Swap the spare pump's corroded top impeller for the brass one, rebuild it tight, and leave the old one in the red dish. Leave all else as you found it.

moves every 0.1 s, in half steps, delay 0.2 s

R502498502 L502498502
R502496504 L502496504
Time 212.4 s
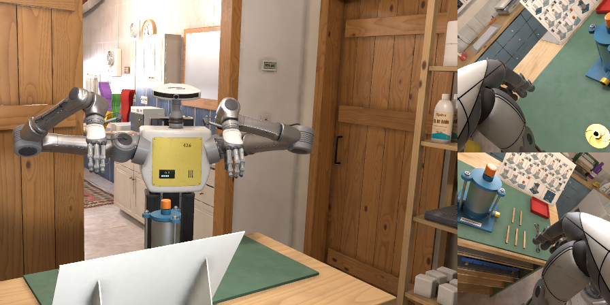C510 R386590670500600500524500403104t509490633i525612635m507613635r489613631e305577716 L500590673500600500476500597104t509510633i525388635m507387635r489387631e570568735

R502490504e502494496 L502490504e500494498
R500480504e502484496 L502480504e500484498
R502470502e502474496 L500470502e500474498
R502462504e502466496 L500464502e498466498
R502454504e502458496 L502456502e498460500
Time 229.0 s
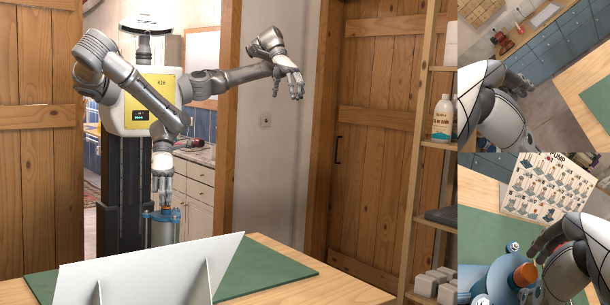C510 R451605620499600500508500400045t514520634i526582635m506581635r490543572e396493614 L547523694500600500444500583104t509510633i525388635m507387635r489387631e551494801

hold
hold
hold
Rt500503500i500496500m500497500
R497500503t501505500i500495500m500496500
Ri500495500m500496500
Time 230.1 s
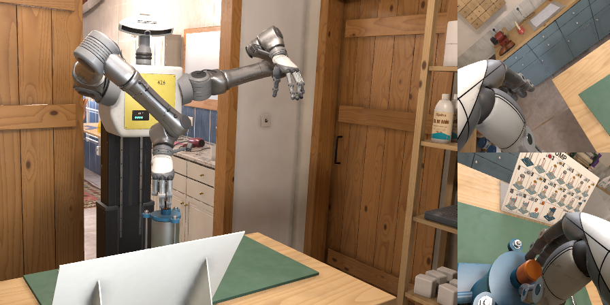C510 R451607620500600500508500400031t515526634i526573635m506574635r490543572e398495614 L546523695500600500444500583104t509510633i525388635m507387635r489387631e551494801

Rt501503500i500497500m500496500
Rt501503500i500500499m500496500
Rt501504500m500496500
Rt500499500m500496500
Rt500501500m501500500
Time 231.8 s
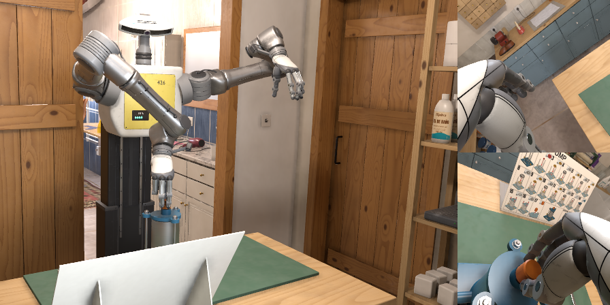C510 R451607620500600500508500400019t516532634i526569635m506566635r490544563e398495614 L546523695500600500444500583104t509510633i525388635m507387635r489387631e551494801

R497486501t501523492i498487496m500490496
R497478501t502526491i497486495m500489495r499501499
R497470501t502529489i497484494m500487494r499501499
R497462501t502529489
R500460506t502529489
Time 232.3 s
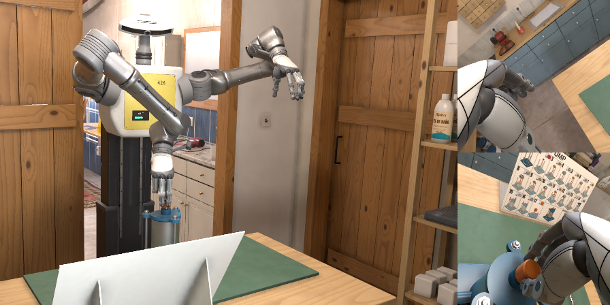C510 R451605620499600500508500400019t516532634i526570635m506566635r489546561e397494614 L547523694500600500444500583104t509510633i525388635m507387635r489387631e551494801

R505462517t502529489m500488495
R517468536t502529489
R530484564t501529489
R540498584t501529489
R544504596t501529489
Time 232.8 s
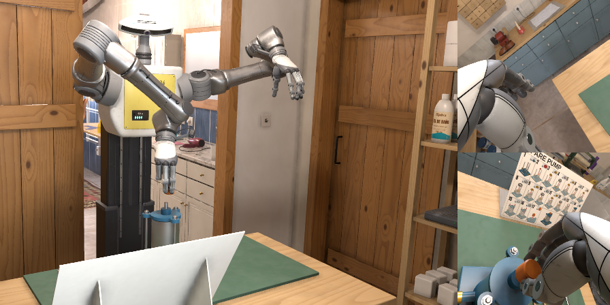C510 R453596625500600500508500400019t516533634i526569635m507566635r489546560e397487616 L546523695500600500444500583104t509510633i525388635m507387635r489387631e551494801

R544512596t501529489
R541526593t501529489e591534543
R534550578t501529489
R524576557t501529489
R513596534t501529489
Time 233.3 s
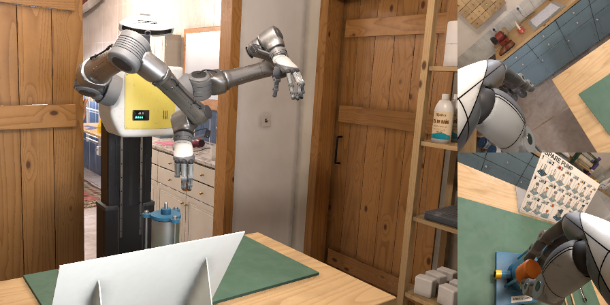C510 R465600649499600500508500400019t516533634i526569635m507566635r489546560e419492625 L547523695500600500444500583104t509510633i525388635m507387635r489387631e551494801

R504602514t501529489
R499606504t501529489
R496606501t501529489
R496598501t501529489
R496586501t501529489
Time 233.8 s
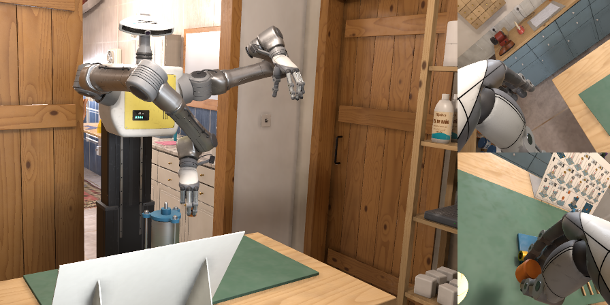C510 R469623655499600500508500400019t516533634i526569635m507566635r489546560e432514631 L546523694500600500444500583104t509510633i525388635m507387635r489387631e551494801

R496568501t501529489
R496548501t501529489m499488495
R496526501t501529489
Rt501529489
Rt501529489
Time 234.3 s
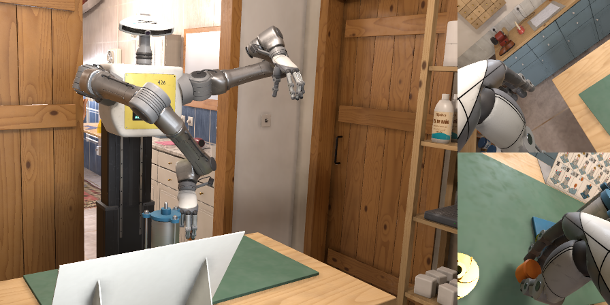C510 R468645656499600500508500400019t516533634i526569635m506566635r489546560e434531634 L547523695500600500444500583104t509510633i525388635m507387635r489387631e551494801

Rt500529489
R498498499t500529489m500489495
R497510501t500529489
R497528501t500529489
R495536502t500528489
R496528501t500528489e493532502
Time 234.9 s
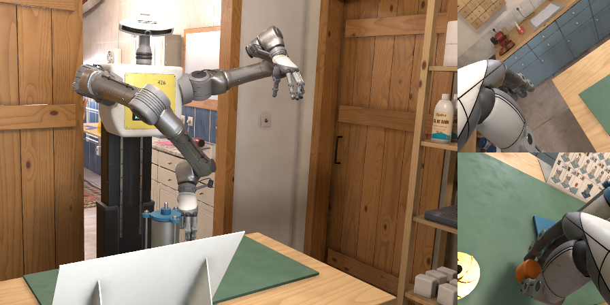C510 R469646655500600500508500400019t516533634i526569635m506566635r489546560e434532634 L546523695500600500444500583104t509510633i525388635m507387635r489387631e551494801

R497520501t500528489i498484494e487530495
R497516501t500528489e485530495
R497512501t500528489e489522496
Rt500528489
Rt500528489
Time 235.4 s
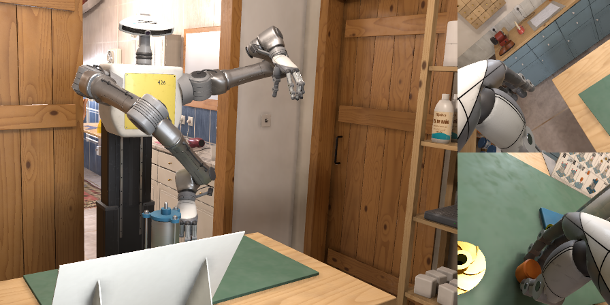C510 R468653656499600500508500400019t516533634i527569635m506566635r489546560e432541635 L546523695500600500444500583104t509510633i525388635m507387635r489387631e551494801

Rt500528489
Rt500528489
Rt499515496i498492498m500494498
R496500501501498498500t500500501i500499500m500499500
Rt500499500i500501500m500501500
hold
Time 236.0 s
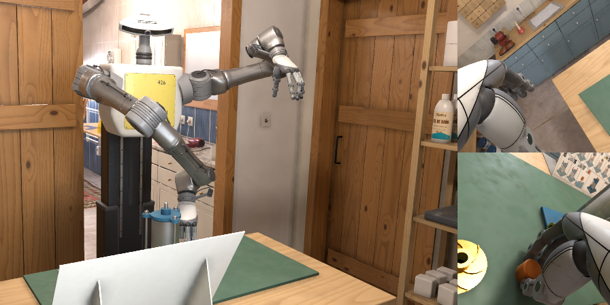C510 R468654656500600500508500400019t516532634i527569635m507566635r489546560e431542634 L546523695500600500444500583104t509510633i525388635m507387635r489387631e551494801

R497500501t500500499i500501500m500501500
Ri500501500m500501500
R497486501t499496500i500505500m500506500r500500501
R497462501t499492500i499509500m500513500r500498505
R498446499500502500500t498490500i499510500m500514500r500499506
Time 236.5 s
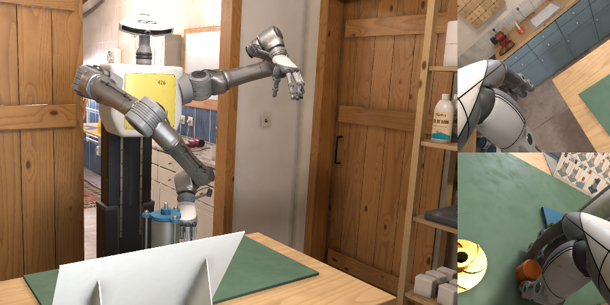C510 R468654656500600500509500400023t515530634i527571635m507568635r489546560e431542634 L546523695500600500444500583104t509510633i525388635m507387635r489387631e551494801

R498446499t499493500m500509500r500499506
R497460501i500502500m500503500r501499506
Rr501499505
R496494499
hold
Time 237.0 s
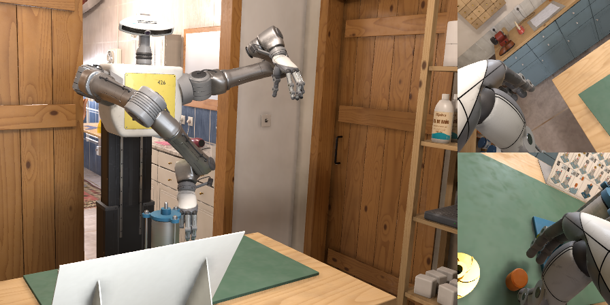C510 R468643656500600500508500400046t514520634i526582635m507582635r489544567e431533632 L546523695500600500444500583104t509510633i525388635m507387635r489387631e551494801

Rt500501500r500500501
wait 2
Rt500497501i499505501m500495498
Rt498488502i496515502m499479486
Rt496477501i495525501m499470469
Rt496474498i494525498m500472453
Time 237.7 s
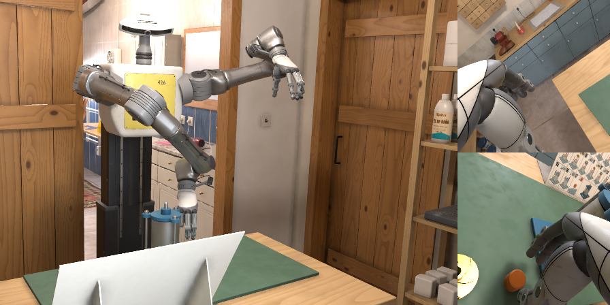C510 R468643656500600500508500400046t513519634i526584636m507579634r490544571e431533632 L546523695500600500444500583104t509510633i525388635m507387635r489387631e551494801

Ri493516497
Rm501497478
Rm501500491
Rm500500496
Rt500499500
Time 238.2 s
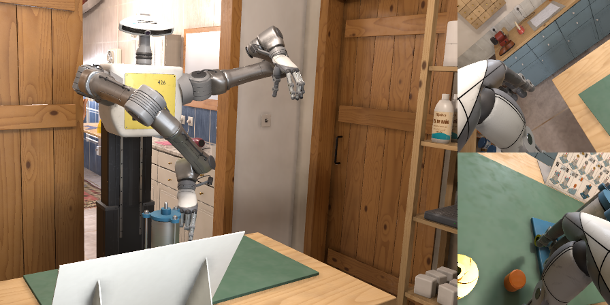C510 R468643656500600500508500400072t509491633i516612634m506547583r490544571e431533632 L546523695500600500444500583104t509510633i525388635m507387635r489387631e551494801

R497494501t501504501i500494502
R497474501t501508501i500490502
R497450501498508499500t502511501i500487501
R497434501498538499500t502511500i500489500
R497430501500570500500t501509500i500492499
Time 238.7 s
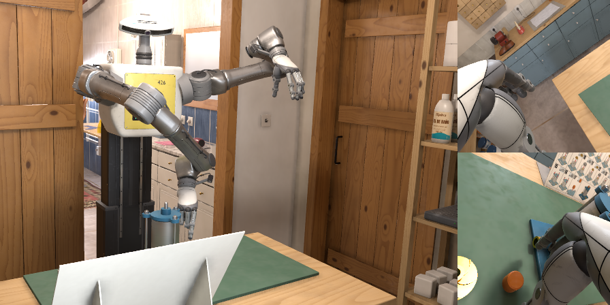C510 R468639656500600500508500400063t510496634i516604636m506547581r490544571e431531631 L547523695500600500444500583104t509510633i525388635m507387635r489387631e551494801

R498428499502592501500t502509496i500492495
R498430499502600501500t502510493i500491492
R497430501499604502500t502510490i500490489e495502496
R496430501499604502500t502510491i500490492e499484497
R495430496500604500500t502510495i501490496e499458496
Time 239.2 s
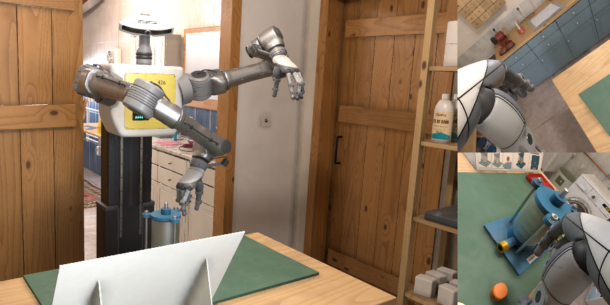C510 R468621656501600500442500419039t513513629i516588630m506547581r490544571e430527630 L547523695500600500444500583104t509510633i525388635m507387635r489387631e551494801

R496430488502606501500t501509498i501490499e483466483
R496434475502606501500i501495500
R491442461502604501500i501495500
R487458447501604498500t501503500i501495500
R485470440501606498500t501504500i500496500
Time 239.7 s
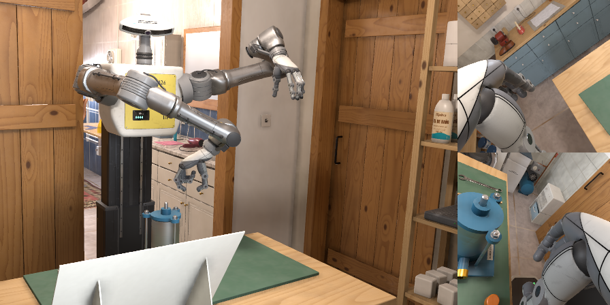C510 R468604652500600499400500499020t515525623i517575624m506547580r490544571e425521626 L547523695500600500444500583104t509510633i525388635m507387635r489387631e551494801

R484482433503606499500t501505500
R484492431502604501500t500503499i500497499
R484498431500604500500t500507498i501492497m500500497r500500498
R484500431501606498500t500502499i500498499m500501500r500499500
R483500428501606498500i500502501m500500501
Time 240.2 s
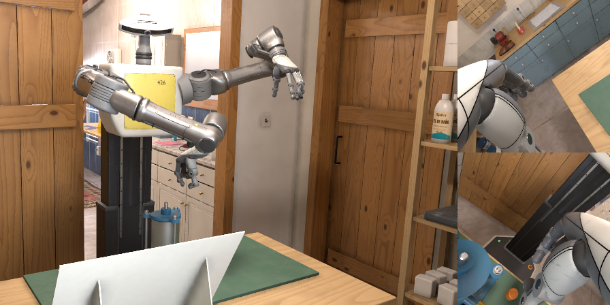C510 R465598636499600500440500580012t516530622i518570623m506547580r490544571e406524614 L546523694500600500444500583104t509510633i525388635m507387635r489387631e551494801

R481500428501606498500r500500501
R483500428501606498500t500499501m500500501
R484502431499606497500t500499501
R484510433499606497500
R485518440499600497500
